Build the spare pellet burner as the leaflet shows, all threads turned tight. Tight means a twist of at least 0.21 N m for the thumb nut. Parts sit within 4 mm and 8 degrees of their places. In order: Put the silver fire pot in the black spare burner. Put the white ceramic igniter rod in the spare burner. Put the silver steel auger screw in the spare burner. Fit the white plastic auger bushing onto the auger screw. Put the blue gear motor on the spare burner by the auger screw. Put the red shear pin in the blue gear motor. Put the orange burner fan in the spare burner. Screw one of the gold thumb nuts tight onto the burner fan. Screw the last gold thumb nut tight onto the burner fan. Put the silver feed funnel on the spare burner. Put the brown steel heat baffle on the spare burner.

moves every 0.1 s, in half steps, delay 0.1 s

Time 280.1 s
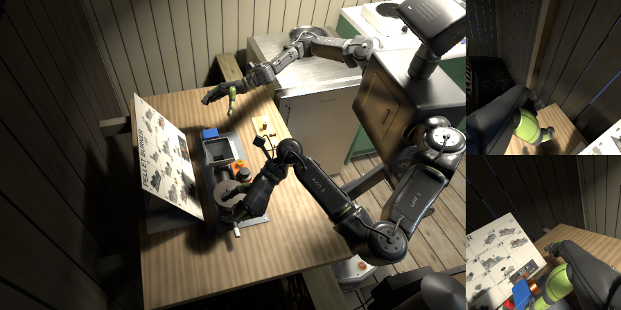C551 R488703477451553431420502559096t515484621i521610622m504610623r488610620l472608600e582682553 L499680353422562502503500600026t515482625i515425625m506457574r490460566l478461560e589670324

L502498500
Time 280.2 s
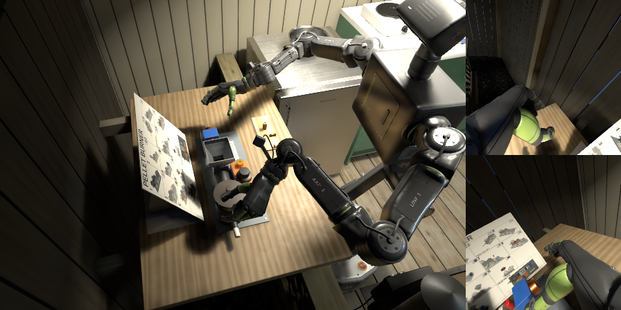C551 R488703477451553431420502559096t515484621i521610622m504610623r488610620l472608600e582682553 L499680353422562502503500600026t515482625i515425625m506457574r490460566l478461560e589670324

hold
hold
hold
hold
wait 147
done
